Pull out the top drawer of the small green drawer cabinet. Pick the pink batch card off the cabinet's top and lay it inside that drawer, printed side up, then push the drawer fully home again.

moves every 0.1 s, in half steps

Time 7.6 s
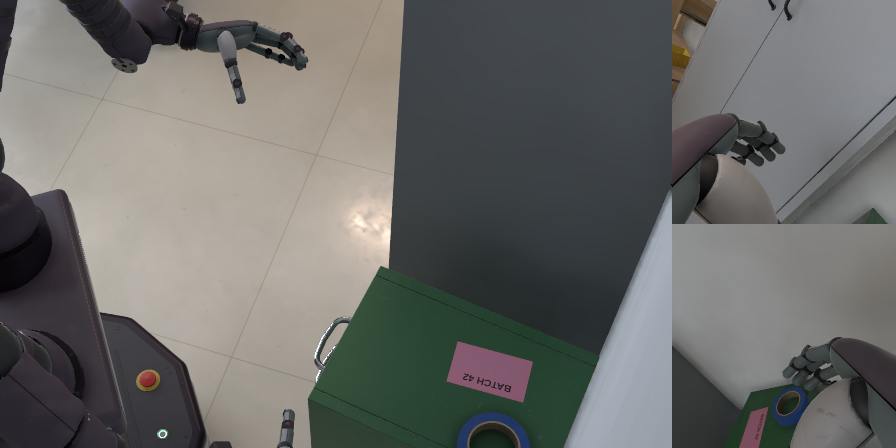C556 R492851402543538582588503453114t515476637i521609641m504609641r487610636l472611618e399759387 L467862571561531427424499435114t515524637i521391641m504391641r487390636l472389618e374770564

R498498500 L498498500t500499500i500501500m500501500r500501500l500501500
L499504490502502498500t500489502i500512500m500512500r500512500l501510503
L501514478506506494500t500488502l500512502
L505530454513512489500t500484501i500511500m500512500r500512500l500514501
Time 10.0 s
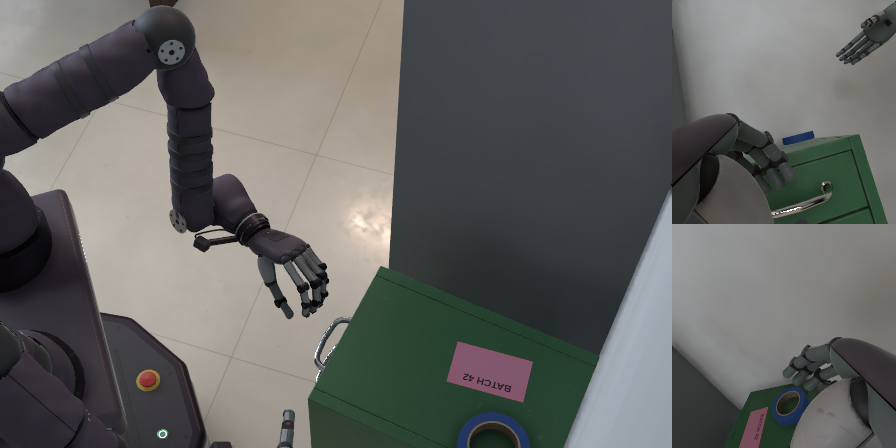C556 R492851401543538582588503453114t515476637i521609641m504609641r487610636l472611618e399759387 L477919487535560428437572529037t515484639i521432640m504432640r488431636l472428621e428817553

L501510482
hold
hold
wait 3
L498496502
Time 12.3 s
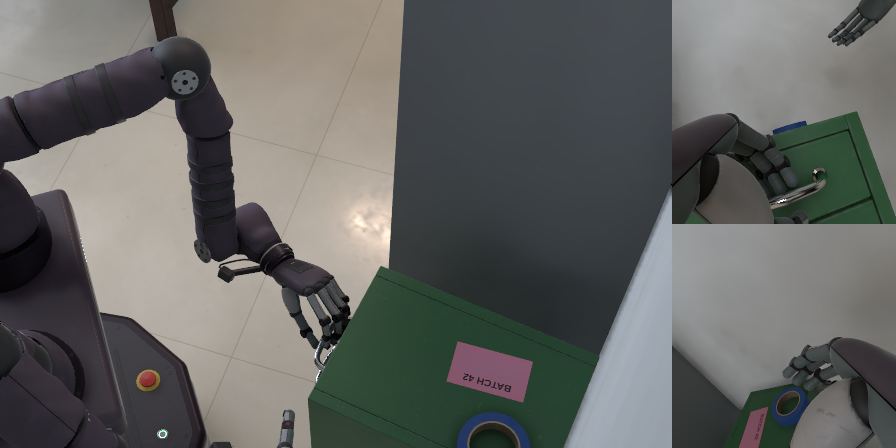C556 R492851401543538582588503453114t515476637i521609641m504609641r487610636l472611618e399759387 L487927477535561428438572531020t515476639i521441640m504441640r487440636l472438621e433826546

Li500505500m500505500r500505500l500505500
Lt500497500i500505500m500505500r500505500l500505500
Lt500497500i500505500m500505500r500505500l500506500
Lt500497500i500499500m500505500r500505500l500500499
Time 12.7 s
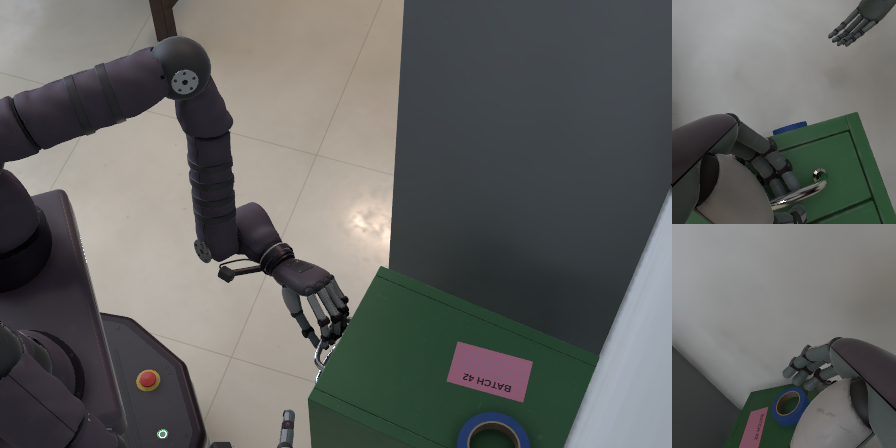C556 R492851401543538582588503453114t515476637i521609641m504609641r487610636l472611618e399759387 L487927477535560428438572531011t516472639i521445641m504447641r488446636l472443621e433826546

Lt499497500m500505500r500505500l500499499
Lt499497501m500505500r500505500
Lt500496501m500500499r500505500
Lt500496500m500499499
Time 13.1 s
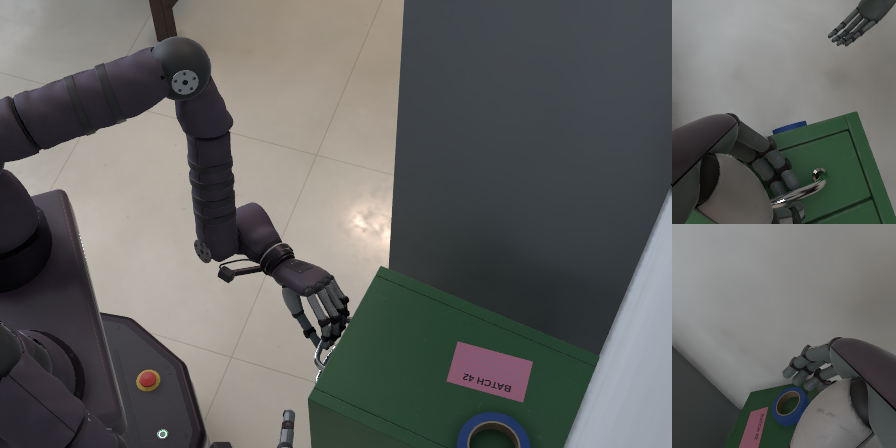C556 R492852401543538582588503453114t515476637i521609641m504609641r487610636l472611618e399759387 L487927477535561428438572531007t515468640i521442641m504449641r487452636l472441620e433826546

Lt500494500
Lt500494498i500503499m500503499r500499499
Lt502484494i499509496m500506497
Lt503474489i499515494m500509496l500502500
Lt503471487i499516493m501510495r500501500
Lt503472488l500503499
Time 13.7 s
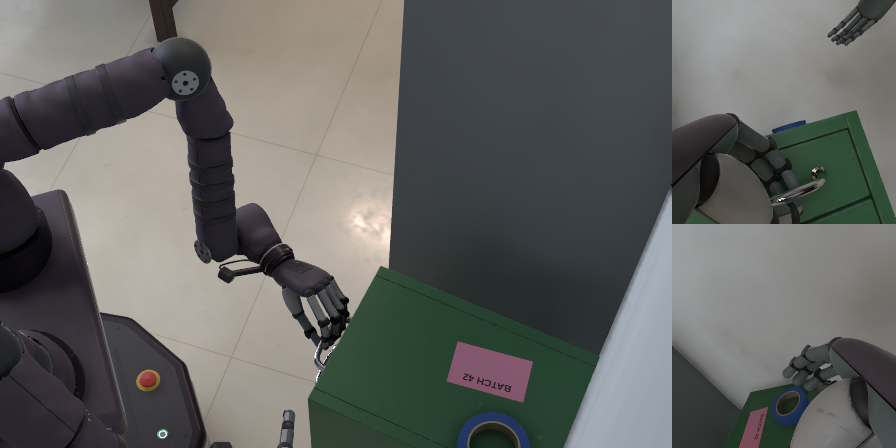C556 R492852401543538582588503453114t515476637i521609641m504609641r487610636l472611618e399759387 L487928477534561428438572531002t515464639i521444640m504450640r487452636l472440621e433827545

Ll500503499
hold
Li498516494
hold
L494494502
L483494509
L465494518500500502500
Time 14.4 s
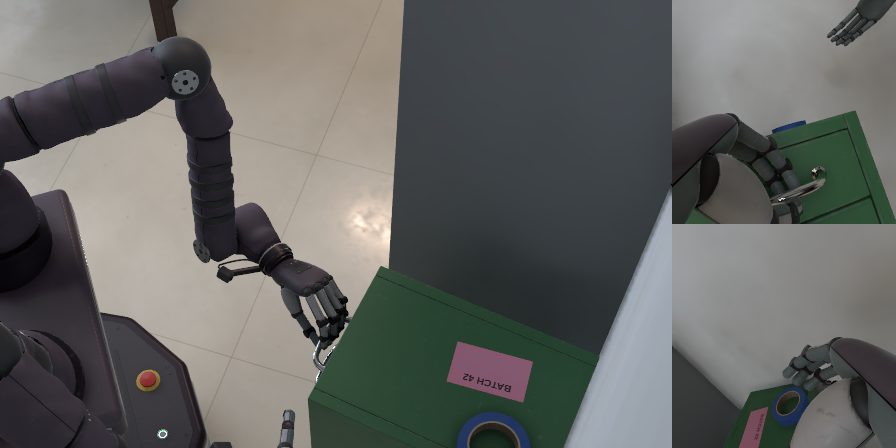C556 R492852401543538582588503453114t515476637i521609641m504609641r487610636l472611618e399759387 L486928478534561428438572531002t515464639i522444640m505451641r487452636l472441621e433827546

L440494532
L419494542500500504500
L405494548500500504500
L401494551500500504500
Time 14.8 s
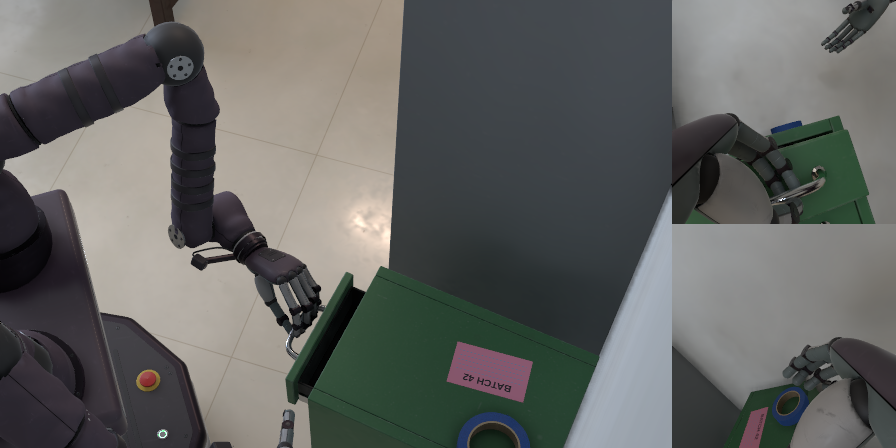C556 R492851401543538582588503453114t515476637i521609641m504609641r487610636l472611618e399759387 L475928483533562429437571532002t515464639i522444640m505451640r487452636l472441621e431824551

L399494553500500504500
L399496553500500504500
L399496553500500504500
L399496551502500504500
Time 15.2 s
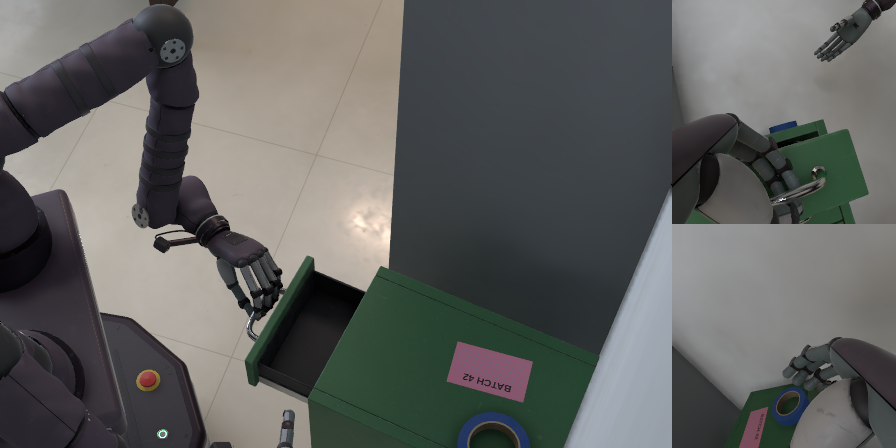C556 R492851401543538582588503453114t515476637i521609641m504609641r487610636l472611618e399759387 L456928493532563429435569532002t515464639i522444640m505451640r487452636l472441621e426822559

L399496551502500504500
L399496551500500506500
L401496551500500506500
L407496548
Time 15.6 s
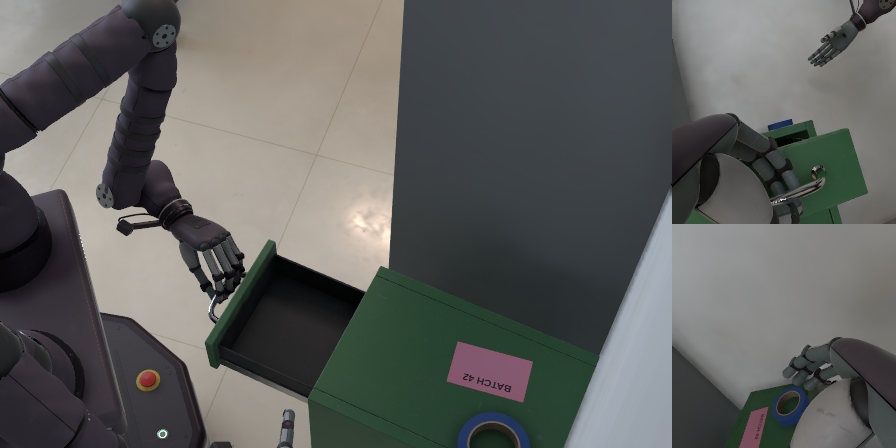C556 R492851401543538582588503453114t515476637i521609641m504609641r487610636l472611618e399759387 L440928501531565430433567533002t515464639i522444640m505451640r487452636l472441621e421821566

L424496539500500504500
L444496530t504471487l500502500
L467496516
hold
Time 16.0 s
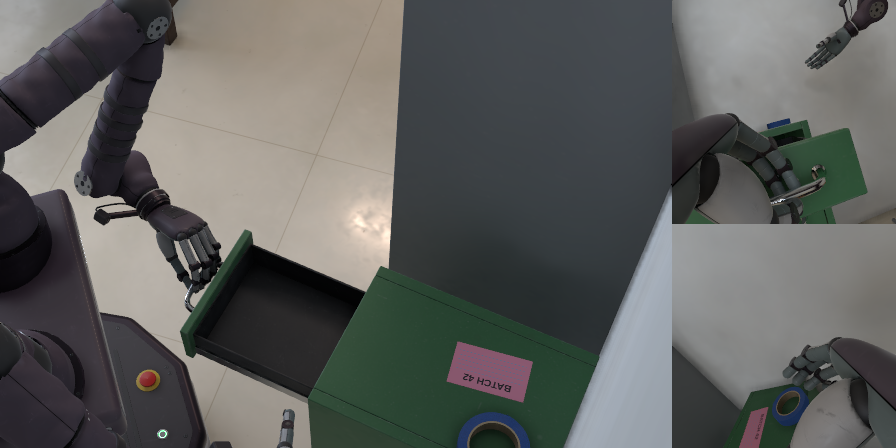C556 R492851401543538582588503453114t515476637i521609641m504609641r487610636l472611618e399759387 L429927506530565430432566533002t515465639i522445640m505451640r487452636l472441621e417822571

L494496502
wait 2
Lt502485495i499508497m500504498l500501500
Lt500499500i500501500m500501500l500500501
Lt500502500i500498500m500498500r500498500l500498500
Lt500503500i500496500m500496500r500495500l500497499
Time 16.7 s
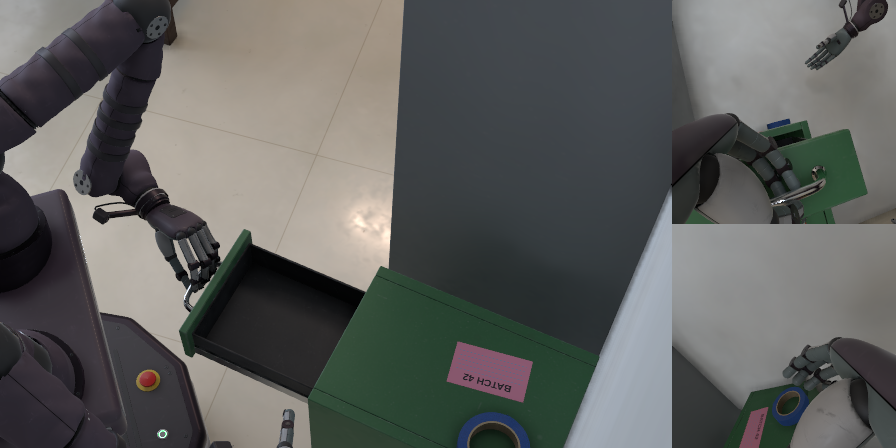C556 R492851402543538582588503453114t515476637i521609641m504609641r487610636l472611618e399759387 L429927506530565430432566533005t514467640i522443640m504450641r487452636l472440622e416821571

Lt500503499i500495500m500496499l500495499
Li500497500r500497500l500497500
Li500502500l500502500
Lt501503500i500505500m500498500r500495500
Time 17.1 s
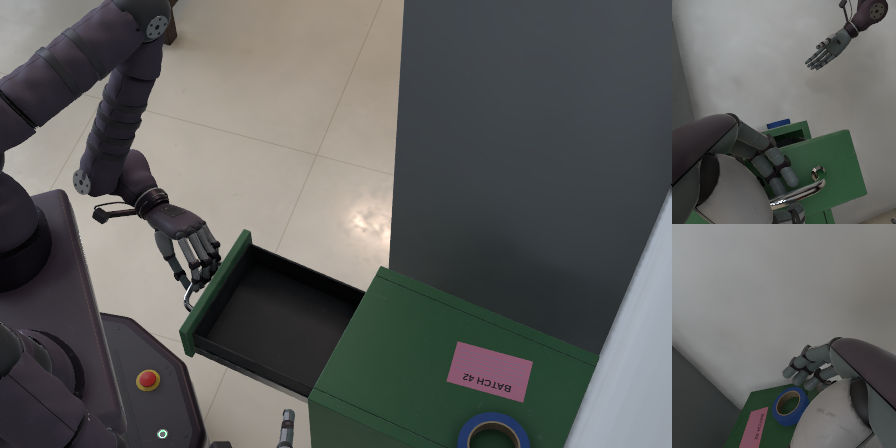C556 R492851402543538582588503453114t515476637i521609641m504609641r487610636l472611618e399759387 L429927506529565430432566533012t514470639i522440640m504446640r487447636l472437621e416821571

L496492506t501510500i500496500m500490500r500490500l500496500
L493480518m500491500r500490500
L490460529500504498500r500493500
L492440533501512492500
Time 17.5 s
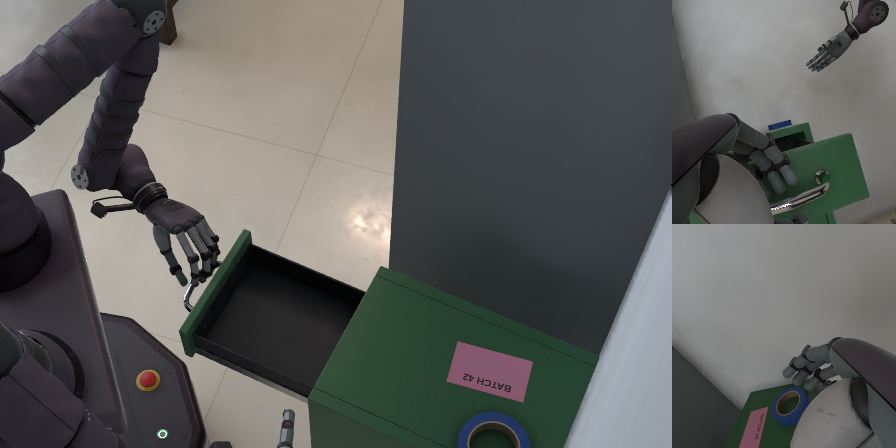C556 R492851401543538582588503453114t515476637i521609641m504609641r487610636l472611618e399759387 L428924509529565430432566533028t515479639i522436640m504436640r487436636l472433621e415818572

L500422528501522486500i499500500e477420488
L507410520501532482500
L522412507503532480500
L540422493503528482500
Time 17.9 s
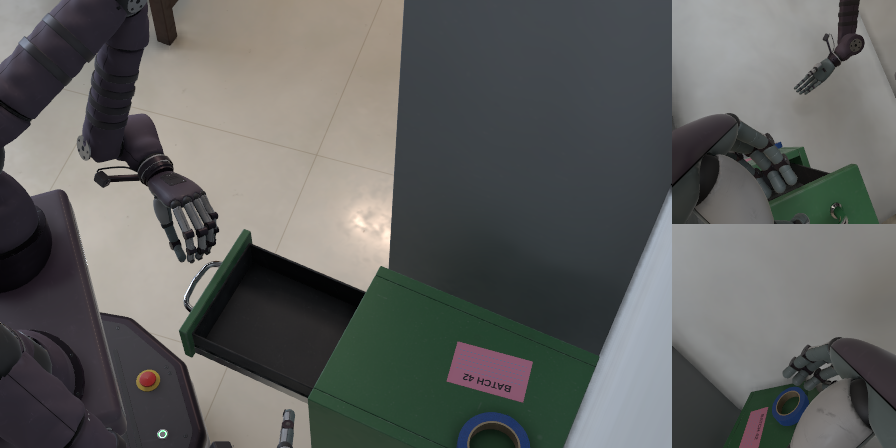C556 R492851401543538582588503453114t515476637i521609641m504609641r487610636l472611618e399759387 L429912512525564427443571542028t515480639i521436640m504436640r487435636l472433621e410803569

L563442476503516486500
L588462460505504492500
L605476449506496494500
L614484442506490496500e532484444
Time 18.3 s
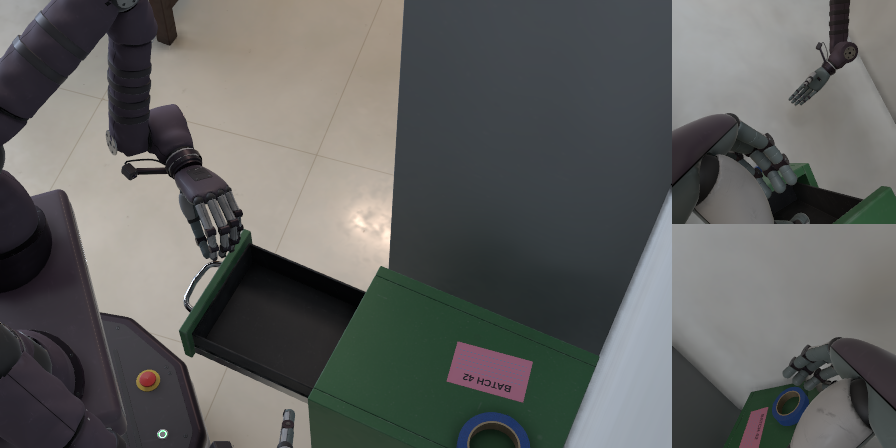C556 R492851402543538582588503453114t515476637i521609641m504609641r487610636l472611618e399759387 L443902507524565427453573549028t515480639i521436640m504436640r487435636l472433621e411795562

L616488440506490496500
L616492438508488497500
L616492440508488495500
L616492440508488495500
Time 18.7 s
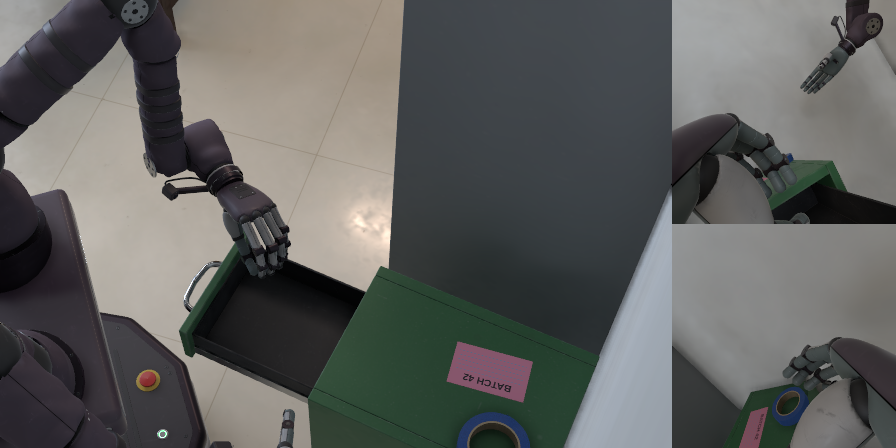C556 R492851401543538582588503453114t515476637i521609641m504609641r487610636l472611618e399759387 L464901497529567431451572550028t515480639i521436640m504436640r487435636l472433621e417794552

L616490442508488495500
L616490440508488495500
L618490442508488495500
L618492440508488497500e532514440
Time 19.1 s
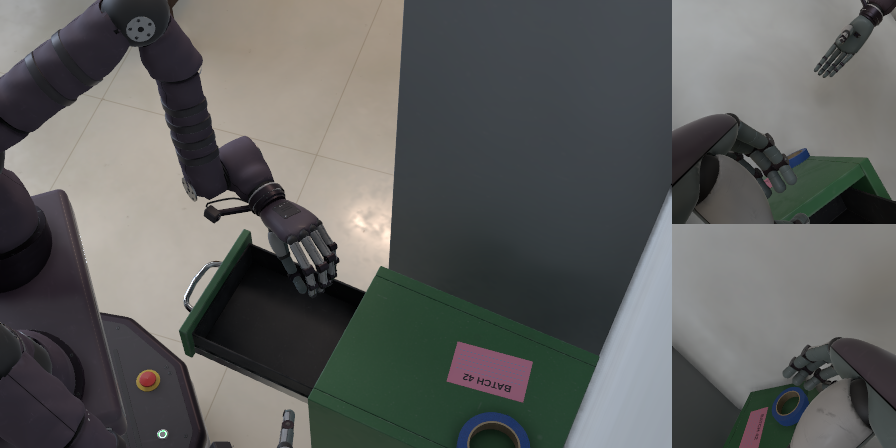C556 R492851401543538582588503453114t515476637i521609641m504609641r487610636l472611618e399759387 L485899487534569436450571550028t515480639i521436640m504436640r487435636l472433621e422795544

L618492442508488497500e532516438
L616492440508488495500
L616490442508488495500
L616490440508488495500
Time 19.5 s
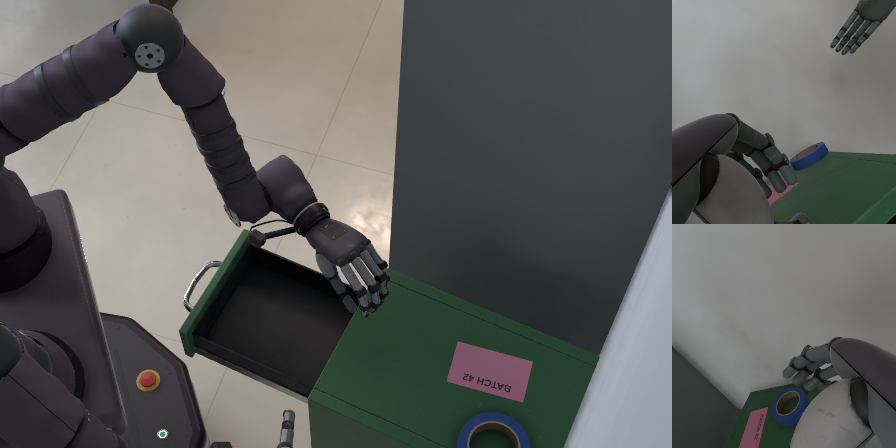C556 R492851401543538582588503453114t515476637i521609641m504609641r487610636l472611618e399759387 L503898478538571441448569550028t515480639i521436640m504436640r487435636l472433621e428798534

L616492442508488495500
L616492442508488495500
L618492442508488495500
L618494442508490495500
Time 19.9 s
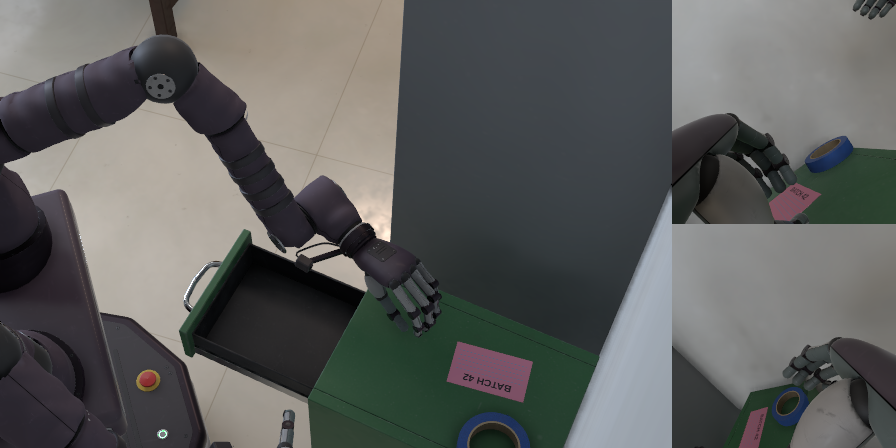C556 R492851401543538582588503453114t515476637i521609641m504609641r487610636l472611618e399759387 L527897467543573447446568549028t515480639i521436640m504436640r487435636l472433621e433805524

L613500444508490495500
L603506449506490496500
L595512454506490496500
L589518456506490496500
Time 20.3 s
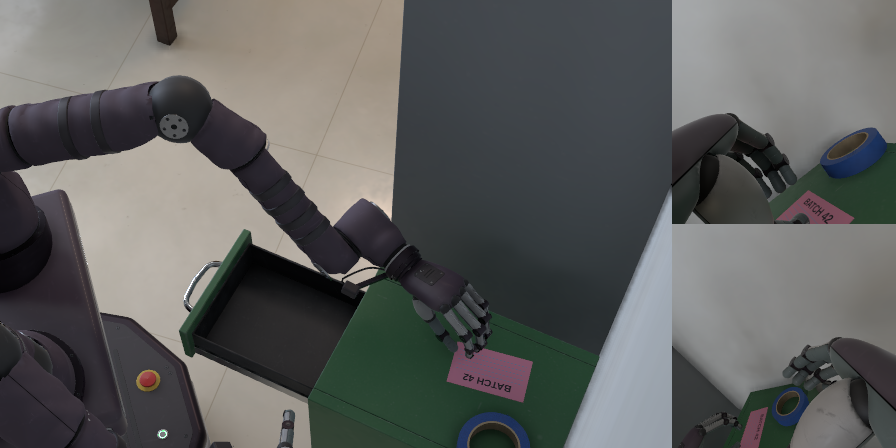C556 R492851401543538582588503453114t515476637i521609641m504609641r487610636l472611618e398759387 L546897457547574452445567549028t515480639i521436640m504436640r487435636l472433621e437817515

L578522463506490496500
L560522470
L539516483502494498500
L520508493
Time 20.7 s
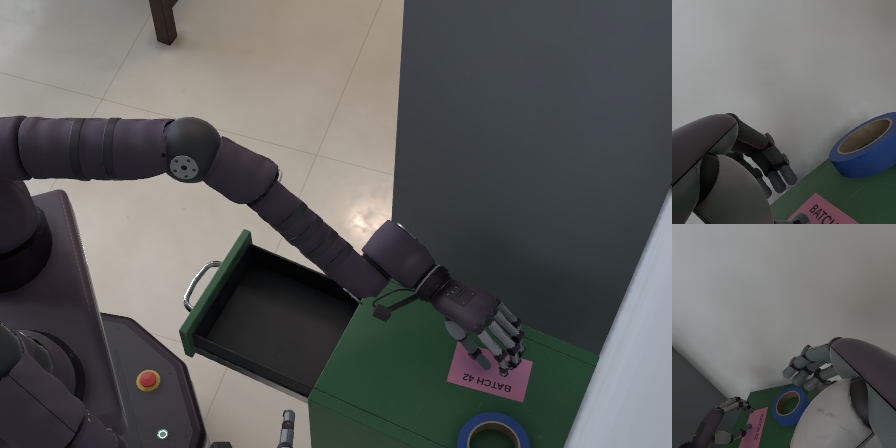C556 R492852401543538582588503453114t515476637i521609641m504609641r487610636l472611618e398759387 L557901452549575456444566549028t515480639i521436640m504436640r487435636l472433621e440830508

hold
hold
hold
L498500500
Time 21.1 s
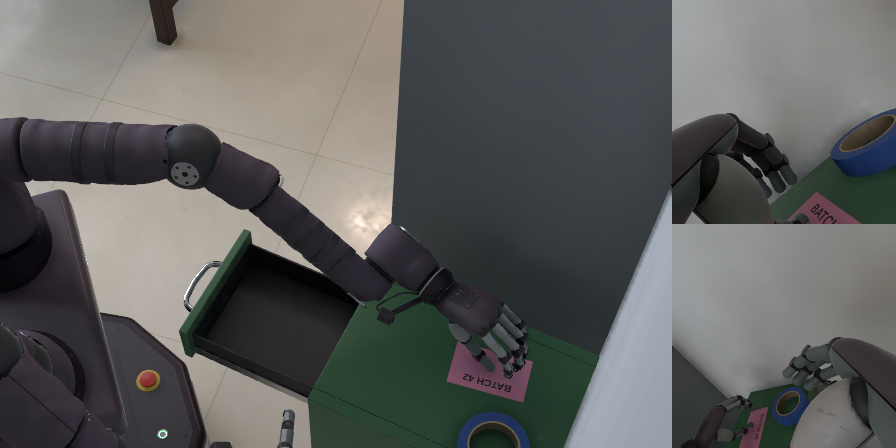C556 R492851401543538582588503453114t515476637i521609641m504609641r487610636l472611618e398759387 L559901452550575456443566549028t515480639i521436640m504436640r487435636l472433621e440832507

L498502500
L498506500
L498510500
L498512502
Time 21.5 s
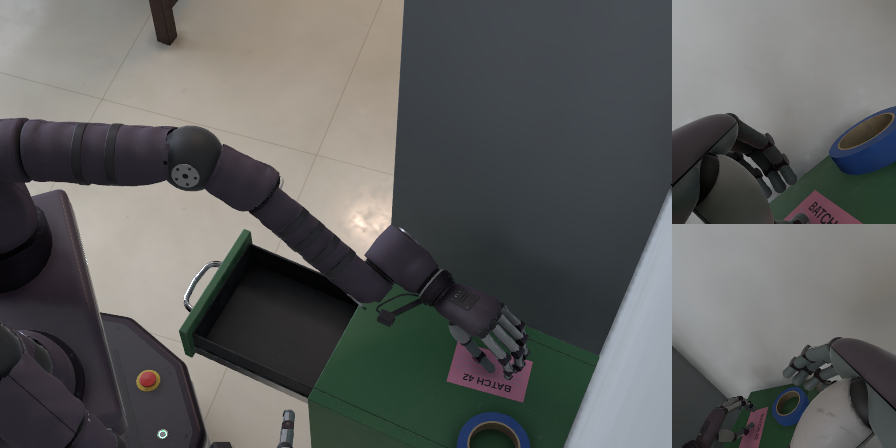C556 R492851401543538582588503453114t515476637i521609641m504609641r487610636l472611618e398759387 L559903451550575456443567548028t515480639i521436640m504436640r487435636l472433621e440833507

L498512502
L498510502
L498512500t500501501
L498498500t499503501
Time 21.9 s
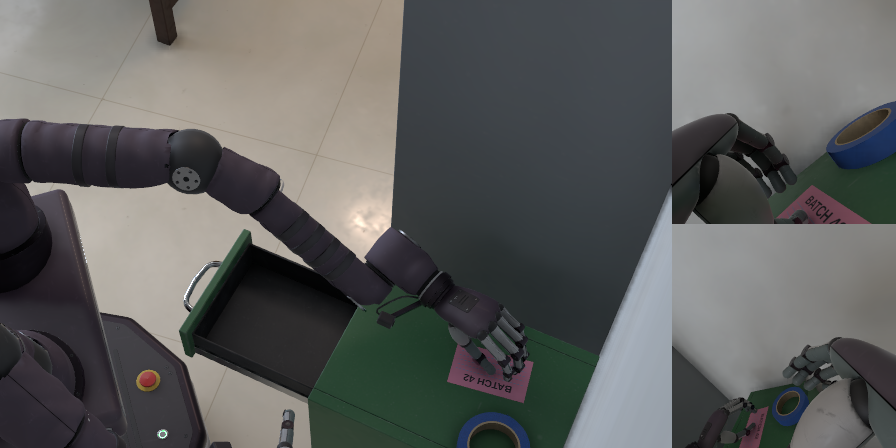C556 R492851401543538582588503453114t515476637i521609641m504609641r487610636l472611618e398759387 L559904451550575456443567548025t516476639i521436640m504436640r487435636l472433621e440835506

hold
Lt499506501
Lt499506501
hold
L498498502t499506501
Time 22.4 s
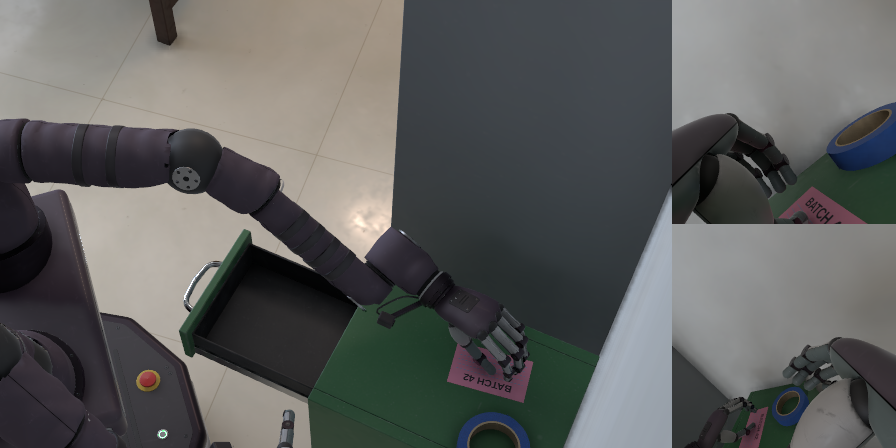C556 R492851401543538582588503453114t515476637i521609641m504609641r487610636l472611618e398759387 L559904451550575456443567548027t515478639i521436640m504436640r487435636l472433621e440834506

Lt499506501
L488500507t499507501
L473502512
L453502519t500507501
L438504526
